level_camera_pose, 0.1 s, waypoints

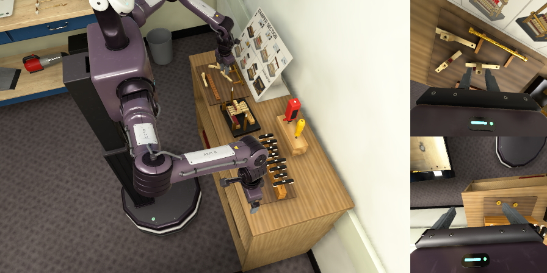R 107 1017 416, 0 100 0, -26 0 96, 110. L 55 1171 1200, 0 100 0, 58 0 -81, 30. Base. Camera 1229, -4 83 55, 100 4 0
R527754354500600500474500596110 L514793550500600500558500419030 B500500500

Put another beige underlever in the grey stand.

L514793550500600500558500419000 B499500500
